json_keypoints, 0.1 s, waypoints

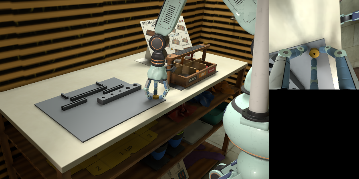R 359 131 23, 0 1 -100, -70 72 1, 40, tips 0 -30 147, 21 12 145, -26 15 147. Base. Camera -284 920 527, 64 -64 -43, -70 -71 2
{"arm": {"points": [359.5, 129.6, 143.1, 380.3, 108.9, 23.0, 338.5, 152.1, 23.3], "thumb": [0.0, -29.9, 146.8], "index": [21.0, 12.2, 145.4], "middle": [-26.1, 14.7, 147.0]}, "base": [0.0, 0.0, 0.000]}

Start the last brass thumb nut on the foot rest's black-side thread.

{"arm": {"points": [358.7, 129.3, 143.2, 380.4, 109.5, 23.2, 339.7, 151.7, 23.2], "thumb": [0.0, -27.2, 145.8], "index": [21.6, 12.4, 145.6], "middle": [-22.7, 12.7, 146.0]}, "base": [0.0, 0.4, 0.000]}
